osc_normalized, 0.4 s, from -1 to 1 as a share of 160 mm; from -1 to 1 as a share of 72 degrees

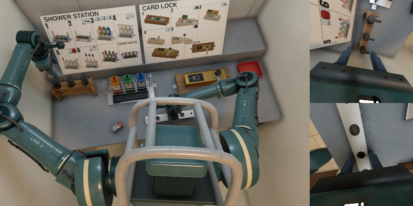R 325 -86 22, 0 1 -100, 100 1 0, 44. L 552 415 254, 1 -1 -100, -100 -1 -1, 58. Base. Camera 19 39 1089, 34 -5 -94, -14 -99 0

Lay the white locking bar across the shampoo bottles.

[0.001, 0.003, 0.043, 0.000, 0.000, 0.000, 0.50, 0.000, 0.000, 0.000, 0.000, 0.000, 0.000, -0.05, 0.000, 0.000, 0.000]
